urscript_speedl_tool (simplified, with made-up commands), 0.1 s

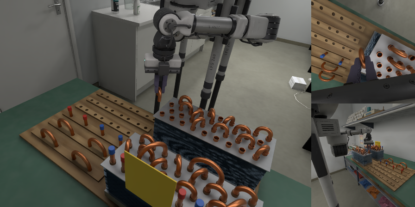R 40 371 587, -1 100 0, 100 1 10, 12. Base. Camera 596, 4 59 80, 100 -7 0

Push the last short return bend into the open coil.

speedl(in_tool([-0.078, 0.115, -0.006, -0.06, -0.01, 0.37]), a=5)
rq_move(255)
set_base([0.000, 0.000, 0.00])
